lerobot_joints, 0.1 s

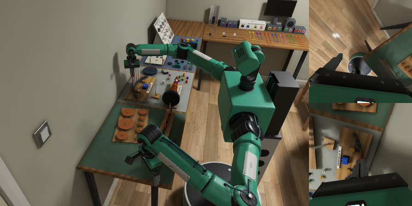R joints 97 44 -94 57 -86 93 -94, 738 -456 179, 0 0 -100, 96 27 0, 3. L joints 120 74 -101 106 103 -105 66, 499 456 284, 0 0 -100, 55 -84 0, 110. Torso joints 574. Base. Camera 424 1045 1116, 8 -78 -62, -99 -10 1
{"right_j1.pos": 96.7, "right_j2.pos": 44.4, "right_j3.pos": -94.1, "right_j4.pos": 56.7, "right_j5.pos": -86.4, "right_j6.pos": 92.7, "right_j7.pos": -93.7, "right_grip.pos": 2, "left_j1.pos": 120.3, "left_j2.pos": 74.2, "left_j3.pos": -101.3, "left_j4.pos": 105.6, "left_j5.pos": 102.8, "left_j6.pos": -104.8, "left_j7.pos": 65.6, "left_grip.pos": 100, "t1.pos": 574.0, "forward.pos": 0.0, "left.pos": 0.0, "turn_left.pos": 0.0}

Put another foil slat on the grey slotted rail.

{"right_j1.pos": 96.5, "right_j2.pos": 44.5, "right_j3.pos": -94.1, "right_j4.pos": 57.0, "right_j5.pos": -86.4, "right_j6.pos": 92.5, "right_j7.pos": -93.5, "right_grip.pos": 0, "left_j1.pos": 120.2, "left_j2.pos": 74.2, "left_j3.pos": -101.3, "left_j4.pos": 105.6, "left_j5.pos": 102.8, "left_j6.pos": -104.8, "left_j7.pos": 65.6, "left_grip.pos": 100, "t1.pos": 574.0, "forward.pos": 0.0, "left.pos": 0.0, "turn_left.pos": 0.0}
